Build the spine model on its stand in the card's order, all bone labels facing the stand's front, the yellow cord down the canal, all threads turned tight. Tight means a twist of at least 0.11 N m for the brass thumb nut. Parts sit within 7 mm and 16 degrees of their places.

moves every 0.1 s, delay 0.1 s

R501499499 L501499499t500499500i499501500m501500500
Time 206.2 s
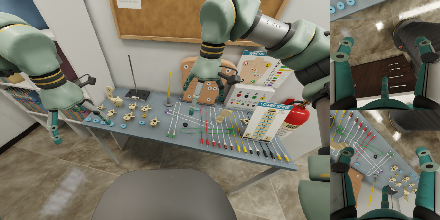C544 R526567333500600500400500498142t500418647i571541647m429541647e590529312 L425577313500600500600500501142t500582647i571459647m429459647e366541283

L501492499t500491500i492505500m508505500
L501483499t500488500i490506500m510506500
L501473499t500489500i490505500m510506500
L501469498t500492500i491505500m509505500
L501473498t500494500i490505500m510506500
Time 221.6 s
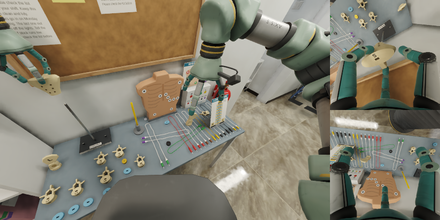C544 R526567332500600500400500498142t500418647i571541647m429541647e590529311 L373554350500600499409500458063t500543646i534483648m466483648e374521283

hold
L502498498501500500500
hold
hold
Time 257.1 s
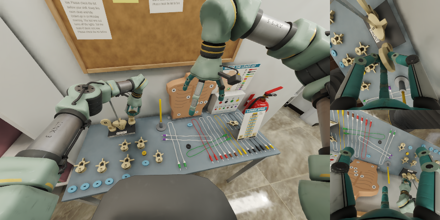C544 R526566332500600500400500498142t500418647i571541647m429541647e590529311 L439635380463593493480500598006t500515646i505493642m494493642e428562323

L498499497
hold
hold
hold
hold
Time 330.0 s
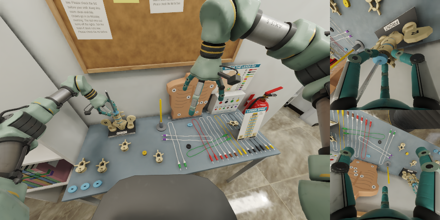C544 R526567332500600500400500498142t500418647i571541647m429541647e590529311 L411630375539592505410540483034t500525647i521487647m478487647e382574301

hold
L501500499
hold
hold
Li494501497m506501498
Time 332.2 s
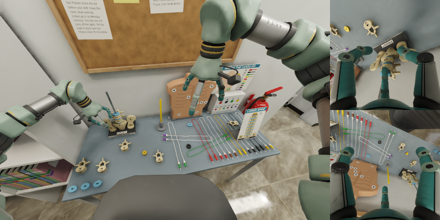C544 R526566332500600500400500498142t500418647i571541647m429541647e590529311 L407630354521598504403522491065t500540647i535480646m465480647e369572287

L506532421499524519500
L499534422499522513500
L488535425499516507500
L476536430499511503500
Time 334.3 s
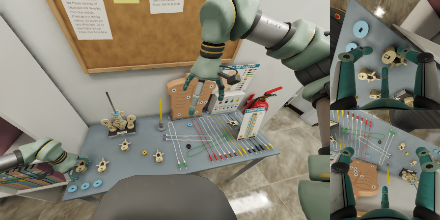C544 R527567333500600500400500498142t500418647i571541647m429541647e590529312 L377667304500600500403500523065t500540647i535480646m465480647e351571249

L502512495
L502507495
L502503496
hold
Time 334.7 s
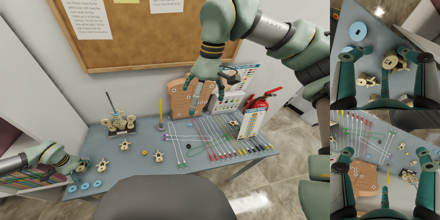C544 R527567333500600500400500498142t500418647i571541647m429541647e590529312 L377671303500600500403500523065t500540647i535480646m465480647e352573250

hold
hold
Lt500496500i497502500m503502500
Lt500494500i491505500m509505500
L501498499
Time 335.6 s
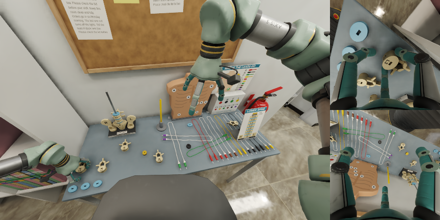C544 R527567333500600500400500498142t500418647i571541647m429541647e590529312 L377672303500600500403500523050t500534647i527484646m471482647e352573249

L502486500t500478491i477514488m527518486
L503472503t500478492i486508493m522521487
L508454512t500482494i496502499m514522491
L513440522501501500500t500485496i499499502m510521494
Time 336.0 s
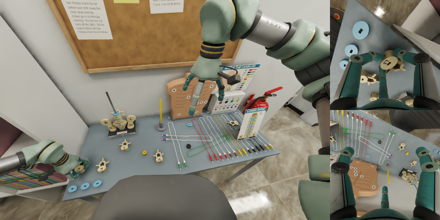C544 R527567333500600500400500498142t500418647i571541647m429541647e590529312 L378667303500600500403500523033t500531646i511494639m479479645e352572249

L518431530t500487496i501498502m507521495
L520427534501502500500t500489497i503497503m505519496
L522426536502502501500t500491498i507495503m503515497
L523426537502502501500t500493498i508496503m502511498
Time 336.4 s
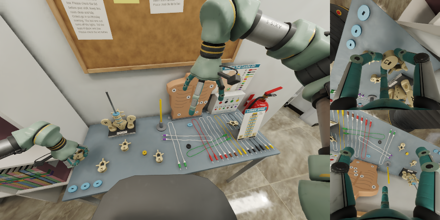C544 R527567333500600500400500498142t500418647i571541647m429541647e590529312 L382647313500600501403500524036t500532647i513492642m475482646e351568250

L523425537502502501500t500494498i508497502m502508498
L522425537502502501500t500495499i506498502m503506499e510487539
L522426537503503501500t500493498i502499500m506508497e513481543
L523426538t500491498i496502499m511510496e515477545
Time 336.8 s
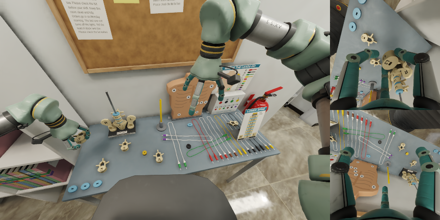C544 R527567333500600500400500498142t500418647i571541647m429541647e590529311 L389624325499600504403498526045t500533647i521488645m471483647e354565260

L524428539502503500500t500489497i493504498m513512495e519476548
L525428541502503500500t500488497i493504498m513512495
L526430543t500490497i497502499m510512496
L528432545502503501500t500492498i502499501m507511497
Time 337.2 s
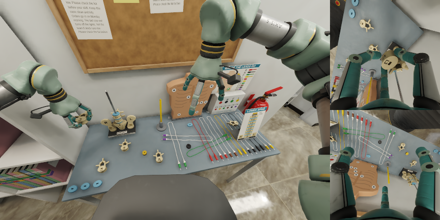C544 R526566333500600500400500498142t500418647i571541647m429541647e590529311 L396601337499600506404497529038t500532647i515491643m474482647e359558274

L529436548t500494498i506497502m504509498
L531440552501502501500t500495498i507496502m503508498
L533448556t500496499i506496502m502506499
L535456559
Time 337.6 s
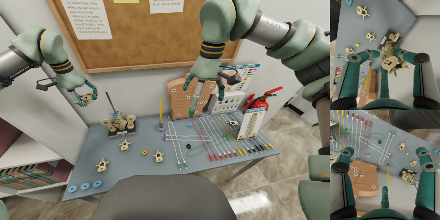C544 R526567333500600500400500498142t500418647i571541647m429541647e590529311 L405582353499600507405497531043t500533647i520488645m472483647e369546289

L533468554t500493498i499501499m507509497
L528479546501501501500t500490497i494504497m511511495
L519489530
Lt500489497i495503498m512511495
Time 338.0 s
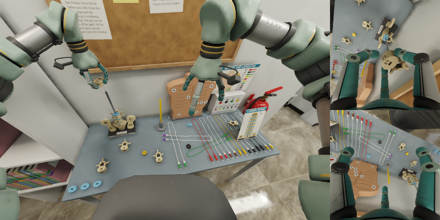C544 R526567332500600500400500498142t500418647i571541647m429541647e590529311 L414572370499600507405496532042t500533647i519489644m473483646e386536303

L503497505501500500500m511511496
hold
Lt500491498i501499501m507512497
L501499498t500493498i503498501m505511497
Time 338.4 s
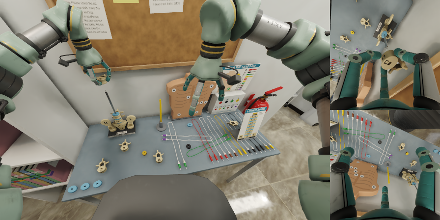C544 R526566332500600500400500498142t500418647i571541647m429541647e590529311 L416571373498600507405496532038t500532647i516491642m474482646e391535306

L501505498502498500500t500494498i505497502m503510498
L501515498504495500500t500495499i505497502m502507499
L500524498505493500500m503507499
L499529498t500492498i499500500m508509497
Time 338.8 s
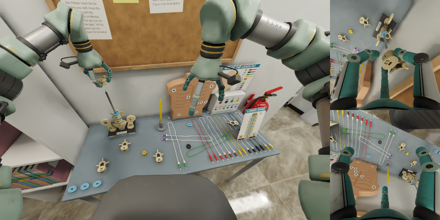C544 R526567332500600500400500498142t500418647i571541647m429541647e590529311 L416574373498600509405495530044t500533647i521488645m472483647e390536306

L500529498
L500525498t500493498m507509497
L501523499i501500500m506508497
L501522499t500494499m505508498
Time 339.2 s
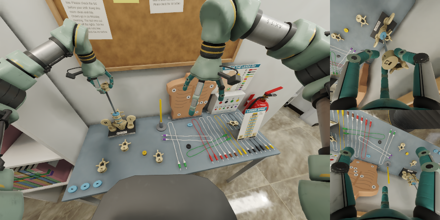C544 R526567332500600500400500498142t500418647i571541647m429541647e590529311 L416583373498599512404495526042t500532647i520488644m472483647e386544305

L501527498503500501500t500495498m504507498
L501533497510500503500i502499500
L501537496517500504500
L501536496522500505500t500493498i499500500m506508497
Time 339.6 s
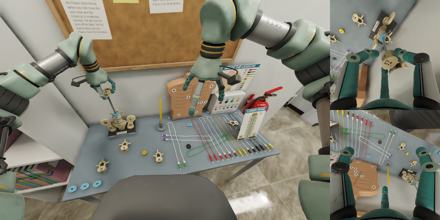C544 R526567332500600500400500498142t500418647i571541647m429541647e590529311 L416593373496599517404492526044t500533647i521488645m472483647e384550304

L501538496523500505500t500490497i494503498m511511495
L501546496520500505500t500487496i490506496m515514493
L501556497515500504500m514514494
L501566497t500488497i497502499m512514495
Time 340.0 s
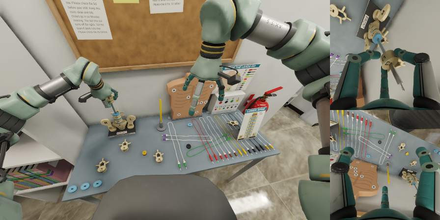C544 R526566332500600500400500498142t500418647i571541647m429541647e590529311 L416606373491592539405481522038t500532646i515491642m474483646e376563298

L501564498t500490497i502499501m509513496
L501554498t500492498i505497503m506511497
L501538498t500494498i507496503m504509498
L501521498t500495499i506496503m503508499
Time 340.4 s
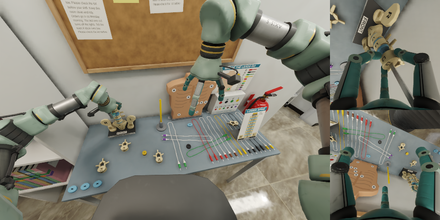C544 R526567332500600500400500498142t500418647i571541647m429541647e590529311 L416625373490589544405478521039t500532647i516491643m474483646e375575294

Li505497502m503507499
Li502499501
Lm505507498
hold
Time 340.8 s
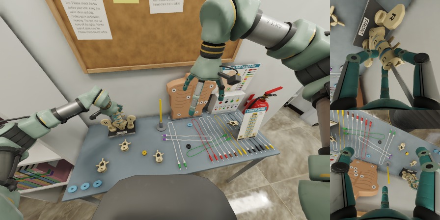C544 R526566333500600500400500498142t500418647i571541647m429541647e590529311 L416629373489589544405478521044t500533647i521488645m472483647e375579294

Lt500495499m504505499
Lt500498500m502502500
Lt500501500m499500500
Lt500502500i502499500m498499500
Lt500503500i503498500m497498500
Lt500504500i505497500m496498500
Lt500505500i510494501m495498500
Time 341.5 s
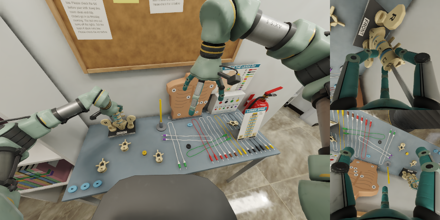C544 R526567333500600500400500498142t500418647i571541647m429541647e590529311 L416629373489589544405478521048t500535647i523487645m470482647e376579294

Lt500503500m497499500
Li507496501
hold
Li502499500
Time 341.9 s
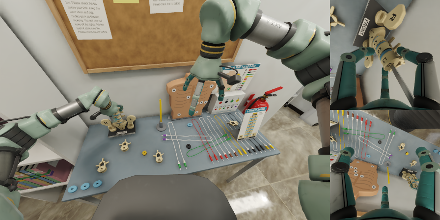C544 R526567332500600500400500498142t500418647i571541647m429541647e590529311 L416629373490589543405478521060t500539647i532482646m466480647e376579294

hold
L501497497
L504492488
L505486474
L498490456499499499500
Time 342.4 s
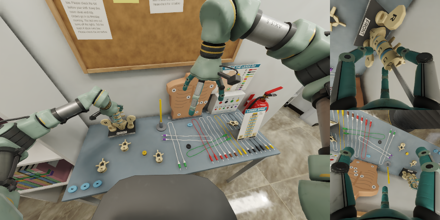C544 R526567332500600500400500498142t500418647i571541647m429541647e590529311 L416628371490589543405478521062t500539647i533481646m466480647e375578294

L487500440496498498500
L475513431491497496500
L468523427487495495500
L463528427483494494500
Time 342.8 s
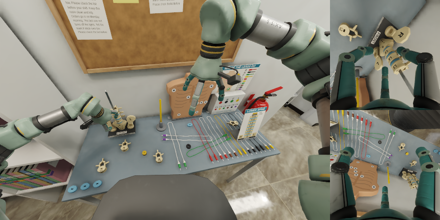C544 R526566332500600500400500498142t500418647i571541647m429541647e590529311 L412629354491592539404482520062t500539647i533481646m466480647e367577285

L462531428481492493500
L461532429480492493500
L461532429480491493500
L461532429482491494500
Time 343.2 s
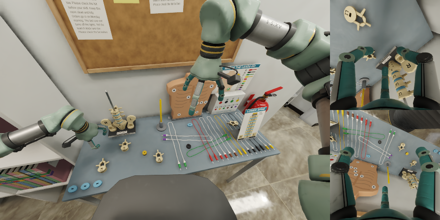C544 R526567333500600500400500498142t500418647i571541647m429541647e590529311 L400639331495598520401492515062t500539647i533481646m466480647e358576268

L461532428484490495500
L461533428488491497500
L461533428492492498500
L464531433496494499500
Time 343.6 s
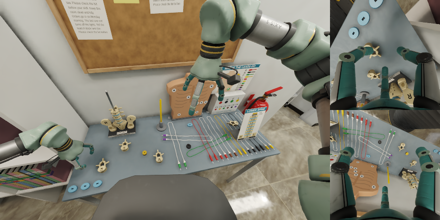C544 R526567333500600500400500498142t500418647i571541647m429541647e590529312 L388650308499600503400499506062t500539647i533481646m466480647e352572252

L467528438498495500500
L471524446500496500500
L475521452
L482514466
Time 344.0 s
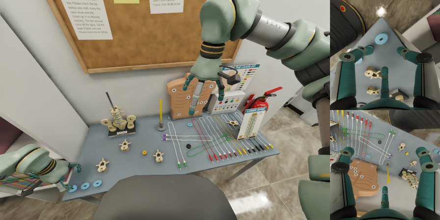C544 R527567333500600500400500498142t500418647i571541647m429541647e590529312 L377660289500600500400500500062t500539647i533481646m466480647e349563238

L490507480
hold
hold
hold
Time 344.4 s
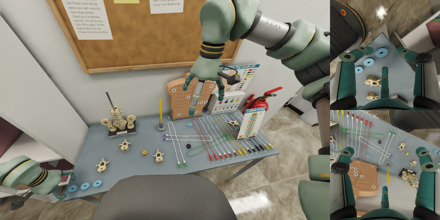C544 R527567333500600500400500498142t500418647i571541647m429541647e590529312 L373663283500600501400500499062t500539647i533481646m466480647e349558234

hold
L501511500499499500500t500498499i499501500m502501499
L500524502t500491498i491505498m510506497
L500530502t500496499i497501500m504502499
L500527501t500493499i491505498m509505498
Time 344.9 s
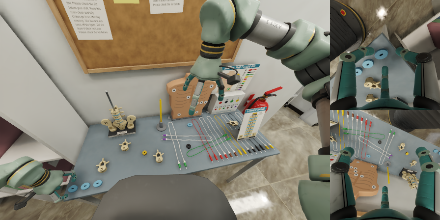C544 R527567333500600500400500498142t500418647i571541647m429541647e590529312 L373667283500600500400500499052t500534646i530483646m471483646e349560236

L501517500t500501501i501499501m498499501
hold
hold
hold
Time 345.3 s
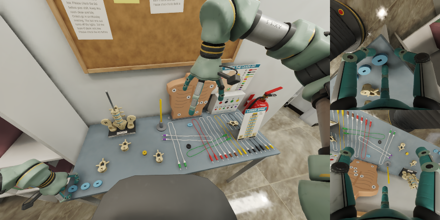C544 R527567333500600500400500498142t500418647i571541647m429541647e590529312 L373673284500600500400500499050t500534647i528483646m472484646e350565238

hold
Li502499501m499499501
Lt500495500i496502501m506503501
Lm508504501
Lt500495500i495503500m504502500
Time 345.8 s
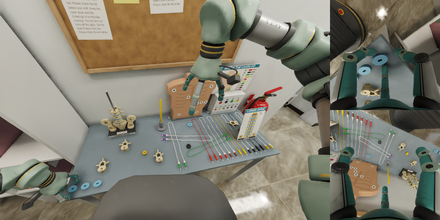C544 R527567333500600500400500498142t500418647i571541647m429541647e590529312 L373673284500600500400500499048t500532647i528484647m472484647e350565238

Lt500495500i495503500m505503500
Lt500497499i496503498m504502498
Lt500490496i486508494m514508494
Lt500482492i477513488m523513488
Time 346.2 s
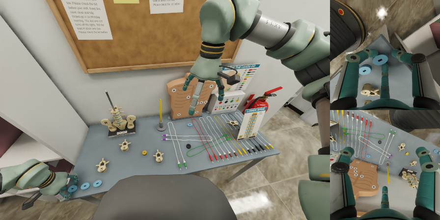C544 R526567333500600500400500498142t500418647i571541647m429541647e590529312 L373673284500600500400500498036t500526646i523487646m478487646e350565238

Lt500481492i475513486m525514486
Lt500489495i477510488m524510488
Lt500496498i484505493m516505493
L501491499t500500501i488502496m512502496
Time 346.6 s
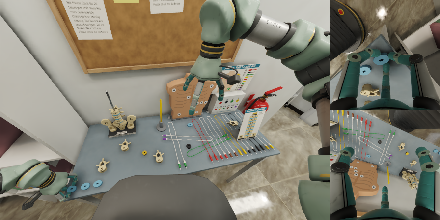C544 R527567333500600500400500498142t500418647i571541647m429541647e590529312 L373673284500600500400500499025t500517643i521492645m480492645e350565238

L502479500t500501501i489501497m511502497
L507461506
L515445514500499500500i491501497m510501496
L522434522t500501500i493500498m508500497
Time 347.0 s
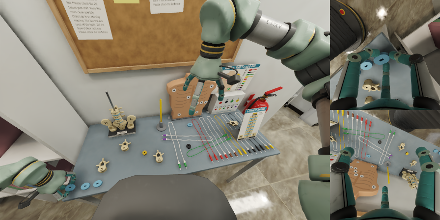C544 R527567333500600500400500498142t500418647i571541647m429541647e590529312 L374666285500600500400500498027t500519644i522491645m479492646e350563237

L527428527500498500500t500503501i494499499m507498498
L530427531500498500500t500503501i495498499m505498499
L530428535500497500500i495500499m505500499
L529431540500497500500t500503502i498498501m499497501
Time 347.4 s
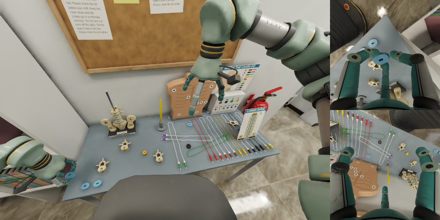C544 R527567333500600500400500498142t500418647i571541647m429541647e590529312 L382645293500600500400500496031t500522645i523489646m479490646e349558236

L528435546500496500500i498498501e505522544
L527438552500496500500m500497501
L526441557500495500500i497499500m501498500
L526443560500496500500i497499499
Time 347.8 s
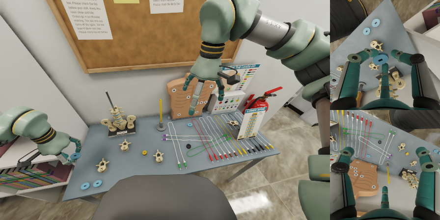C544 R526566333500600500400500498142t500418647i571541647m429541647e590529312 L390625308500600500400500492035t500525647i523487647m477487647e350564247

L525445561500495500500i497500499m502500499
L525446562500496500500i497500499
L524447563500495500500m503501499
Re499501501 L523448564500496500500i497501499e534467566
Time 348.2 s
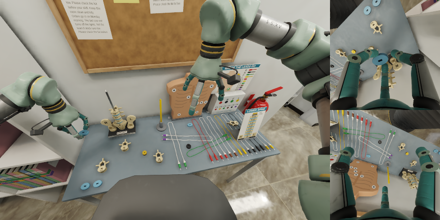C544 R527566333500600500400500498142t500418647i571541647m429541647e590529311 L397608328500600500401500487035t500525647i522487647m477486647e357566269

L523449564500496500500m504501499e538457560
L522450565501496501500
L522451566m504502499e547451553
L520452564501497501500m504502499
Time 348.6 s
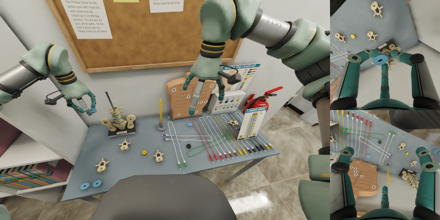C544 R526566333500600500400500498142t500418647i571541647m429541647e590528311 L404592348500600499401500483035t500525647i522487647m477487647e368554288

L519455561i496501499m505502499
L517461555i496501498
L515466548
L512474536i496501498m505501498
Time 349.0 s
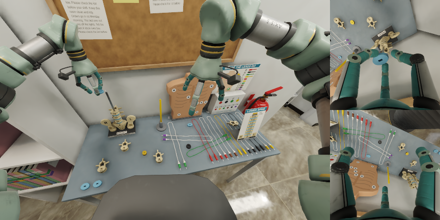C544 R526566332500600500400500498142t500418647i571541647m429541647e590529311 L410579368500600499402500481034t500525647i522487647m478488647e384541303

L507483521
L503492509501499500500i495501499
hold
hold
